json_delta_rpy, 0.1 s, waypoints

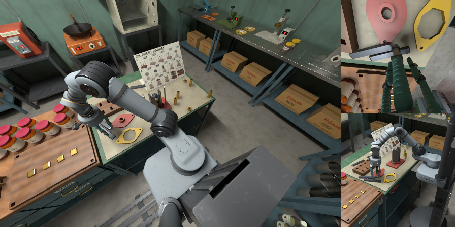R 497 298 74, 1 1 -100, -60 -80 -1, 58. Base. Camera -1 129 746, 46 -31 -83, -56 -83 0

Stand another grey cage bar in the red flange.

{"arm": {"position": {"x": -1.7, "y": 15.7, "z": -29.2}}, "base": {"forward": 0.2, "left": -0.2, "turn_left": 0.0}}
